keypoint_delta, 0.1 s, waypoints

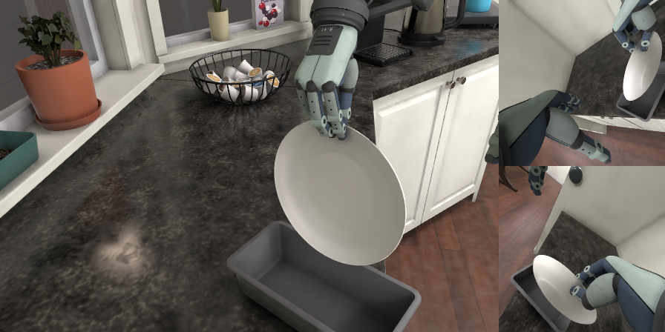R 90 228 425, 14 99 -5, -60 5 -80, 0, tips 14 32 102, 19 42 105, 5 41 104, -8 36 47. L 234 181 304, 0 100 0, 85 0 53, 81, tips 13 10 103, 18 -89 104, 3 -89 105, -11 -90 102. Camera 509, -3 54 84, 100 6 0

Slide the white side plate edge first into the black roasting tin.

R495512494t501527486i496482489m498482486r500499501 L500500499500500501500500501
